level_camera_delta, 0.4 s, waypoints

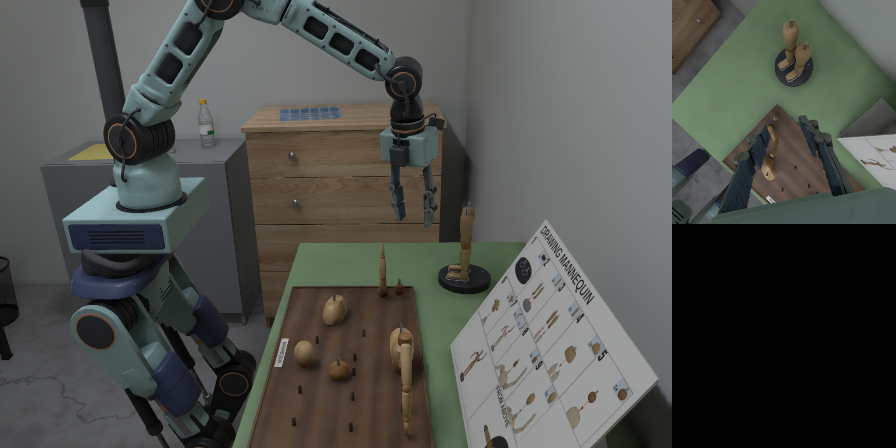R 145 418 1049, 10 99 14, 82 0 -57, 54. Base. Camera 630, -2 38 92, 100 4 0

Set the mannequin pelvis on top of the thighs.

R368537442500478500504 B500500500
